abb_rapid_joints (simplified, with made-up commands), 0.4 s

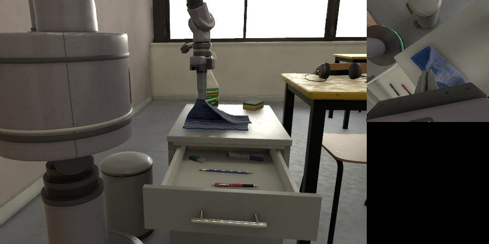R joints -19 60 92 -15 35 68, 493 145 229, -2 -6 -100, 80 60 -5, 4. Torso joints 97. Camera -68 -812 430, 43 86 -26, 89 -45 -1
MoveAbsJ [-18.9,59.6,92.4,-14.6,35.3,67.8], v10, fine, tool0;
g_MoveTo 3.9;
Set_torso [97.5];

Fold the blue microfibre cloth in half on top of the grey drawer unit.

MoveAbsJ [-18.7,59.3,92.8,-14.2,35.8,68.7], v20, fine, tool0;
g_MoveTo 5.3;
